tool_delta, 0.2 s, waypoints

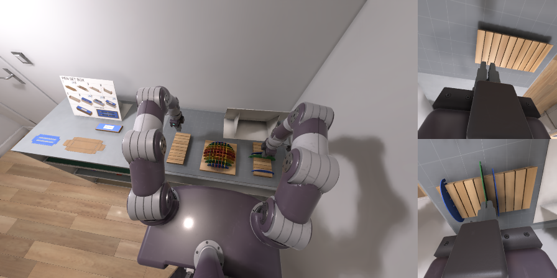R 348 784 392, 1 100 0, 15 0 99, 1. L -197 730 556, -1 100 1, -15 1 -99, 8. Base. Camera 866, 0 84 55, 100 0 0

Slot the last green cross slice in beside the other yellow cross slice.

R500500498501500501499 L499500500500500500501 B500500500
